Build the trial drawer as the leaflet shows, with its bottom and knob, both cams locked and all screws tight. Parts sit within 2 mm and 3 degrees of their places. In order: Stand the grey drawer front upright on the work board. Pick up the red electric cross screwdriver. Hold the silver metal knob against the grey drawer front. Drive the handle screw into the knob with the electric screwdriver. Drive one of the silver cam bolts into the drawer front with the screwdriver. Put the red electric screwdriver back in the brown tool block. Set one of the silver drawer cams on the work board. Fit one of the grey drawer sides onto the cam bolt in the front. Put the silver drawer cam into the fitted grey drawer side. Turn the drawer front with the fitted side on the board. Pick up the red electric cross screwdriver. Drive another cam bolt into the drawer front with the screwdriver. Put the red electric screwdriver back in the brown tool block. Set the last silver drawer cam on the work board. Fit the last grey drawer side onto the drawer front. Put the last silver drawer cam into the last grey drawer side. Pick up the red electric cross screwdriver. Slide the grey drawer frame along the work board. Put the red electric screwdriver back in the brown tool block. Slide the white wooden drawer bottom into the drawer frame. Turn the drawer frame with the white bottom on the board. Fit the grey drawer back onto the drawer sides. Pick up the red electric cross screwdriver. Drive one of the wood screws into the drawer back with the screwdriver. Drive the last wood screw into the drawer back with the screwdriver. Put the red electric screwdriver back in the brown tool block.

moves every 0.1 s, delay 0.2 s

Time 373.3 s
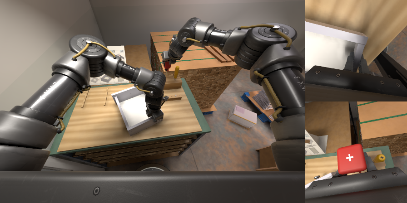C552 R527597406480576561595500532042e593536326 L505643324500600500547500412015e452544329 E500552

R501511437499462501500e552506478
R501517452499471500500e535513485
R501523471500482500500e519515492
R500521488
R500515496
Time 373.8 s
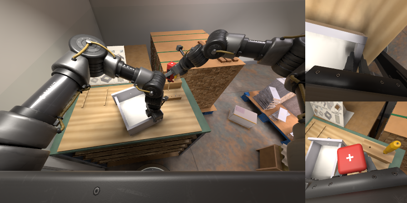C552 R528603381450576541564500577042e614540318 L505643324500600501547501412015e452544329 E500552

hold
hold
R500499499
hold
hold
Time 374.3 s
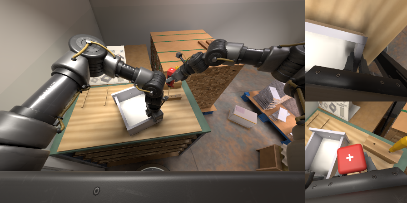C552 R528608379449576539560500580042e614542318 L505643324500600500547501412015e452544329 E500552

R499501499
R499503499
R500504499
R500504499
hold
hold
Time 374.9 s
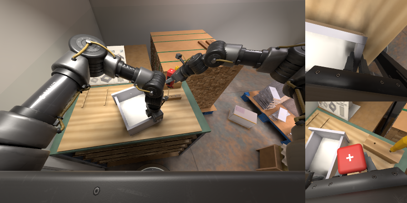C552 R528610379449576539560500580042e614544318 L505643324500600500547500412015e452544329 E500552

R500499500
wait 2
R500501499
R500503499
R501504499
R501505499
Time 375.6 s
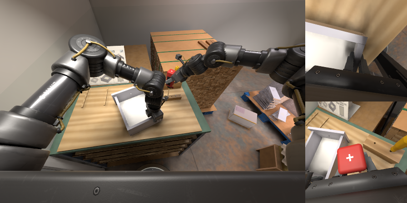C552 R528611379449576539560500580042e614544318 L505643324500600500547500412015e452544329 E500552

hold
hold
hold
hold
R500499500
